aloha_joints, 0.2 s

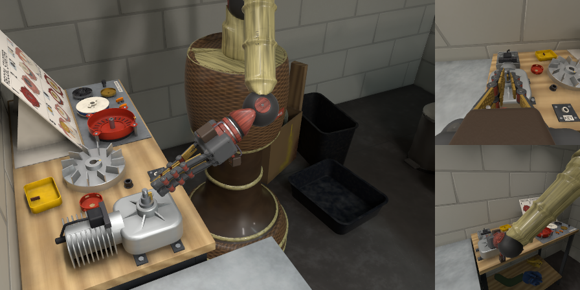R joints 50 12 70 57 -90 54 134, 302 -671 133, -37 -82 -45, -91 42 -2, 14. Torso joints 244. Base. Camera 831 -1110 718, -52 62 -58, 77 64 0
[0.874, 0.211, 1.214, 1.000, -1.574, 0.934, 2.345, 0.11, 0.244, 0.000, 0.000, 0.000]

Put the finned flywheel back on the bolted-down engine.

[0.902, 0.190, 1.139, 1.049, -1.423, 0.840, 2.192, 0.11, 0.245, 0.000, 0.000, 0.000]
